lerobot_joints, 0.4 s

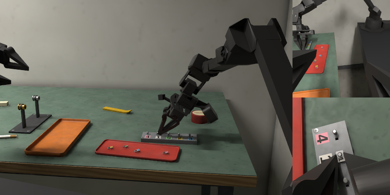R joints 27 48 61 31 66 94, 532 -127 24, -8 48 -87, 98 20 2, 9. L joints 30 -16 137 91 51 49, 278 160 225, 8 -94 -32, -96 1 -27, 66. Camera -342 -360 384, 92 29 -27, 31 -95 0
{"right_j1.pos": 26.6, "right_j2.pos": 47.9, "right_j3.pos": 60.7, "right_j4.pos": 30.9, "right_j5.pos": 65.7, "right_j6.pos": 93.5, "right_grip.pos": 14, "left_j1.pos": 30.4, "left_j2.pos": -15.6, "left_j3.pos": 136.6, "left_j4.pos": 90.5, "left_j5.pos": 50.5, "left_j6.pos": 48.6, "left_grip.pos": 100}

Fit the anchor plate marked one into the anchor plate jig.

{"right_j1.pos": 26.5, "right_j2.pos": 47.9, "right_j3.pos": 60.5, "right_j4.pos": 31.0, "right_j5.pos": 66.2, "right_j6.pos": 93.5, "right_grip.pos": 39, "left_j1.pos": 30.4, "left_j2.pos": -15.6, "left_j3.pos": 136.6, "left_j4.pos": 90.5, "left_j5.pos": 50.5, "left_j6.pos": 48.6, "left_grip.pos": 100}
